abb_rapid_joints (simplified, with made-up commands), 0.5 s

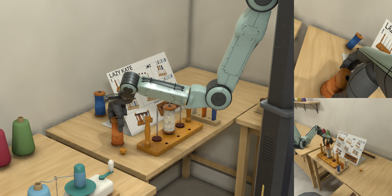R joints -46 12 89 -32 -83 61, 527 317 97, 0 0 -100, 96 -29 0, 69, tips 19 12 149, 30 100 150, 8 100 150, -14 49 79. Torso joints 751. Base. Camera -1031 1343 1013, 73 -56 -39, -60 -80 1
MoveAbsJ [-45.8,12.2,89.1,-32.5,-83.5,61.1], v10, fine, tool0;
g_MoveTo 68.5;
Set_thumb [19.5,12.2,148.8];
Set_index [30.5,99.7,150.2];
Set_middle [8.5,99.8,150.3];
Set_ring [-13.6,48.6,79.4];
Set_torso [751.2];
Set_base [0.0,0.0,0.0];

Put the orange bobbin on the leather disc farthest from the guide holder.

g_MoveTo 51.1;
Set_thumb [19.6,20.4,148.8];
Set_index [30.5,90.8,150.2];
Set_middle [8.4,88.2,150.4];
Set_ring [-13.6,48.6,79.5];
Set_base [0.1,0.0,0.0];
